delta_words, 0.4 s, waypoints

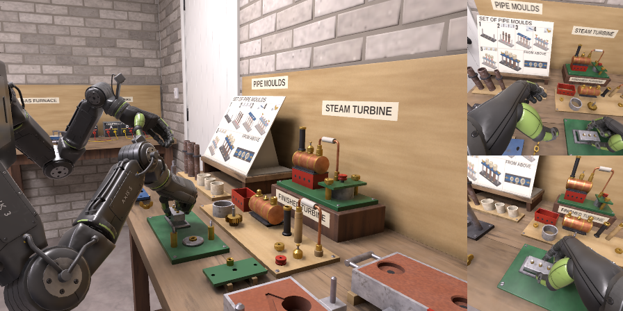R -148 298 837, -19 88 43, 91 0 42, 14, tips 15 26 124, 15 66 126, 7 45 63, -10 43 55, -22 42 51. L -225 140 998, 46 76 -45, -71 0 -71, 70, tips 15 -4 124, 21 -90 125, 4 -89 125, -12 -90 122, -28 -92 108. Camera 1196, 0 18 98, 100 1 0

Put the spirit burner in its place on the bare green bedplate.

R down 2 close 14t501515496i502485496r500500500l501499501 L right 0 tipnear 1 open 1t500500500i500500500m500500500r500500500l500500501
